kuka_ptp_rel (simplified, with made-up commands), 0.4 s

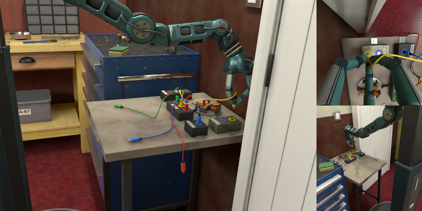R joints -6 53 44 -29 -63 -156, 693 -14 903, -3 -24 -97, -96 29 -4, 7, tips 0 -13 151, 8 5 150, -11 6 151. Torso joints 675. Base. Camera 338 -949 1246, 9 93 -36, 100 -9 3

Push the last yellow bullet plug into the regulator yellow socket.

PTP_REL {A1 -0.01, A2 -0.06, A3 0.87, A4 0.18, A5 -0.70, A6 -0.42}
GRIP(11.8)
SET_torso({t1 -18.8})
